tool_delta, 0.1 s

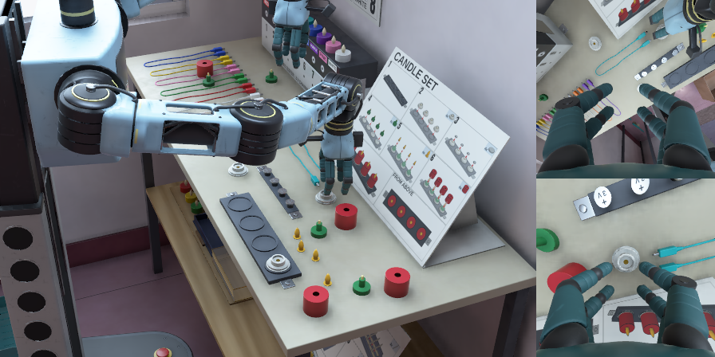R 143 972 1428, -1 100 0, -9 0 100, 34, tips 19 -25 131, 19 25 131, -19 24 131, -19 -25 131. L 50 746 1582, 0 100 0, -28 0 -96, 34, tips 19 25 131, 19 -25 131, -19 -25 131, -19 25 131. Base. Camera 1015, 0 56 83, 100 0 0

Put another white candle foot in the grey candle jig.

R498501503500499500499t500500500i500501500m500500500r500500500 L500500500500500500501t500500499i500500500m500500500r500500500 B500500500
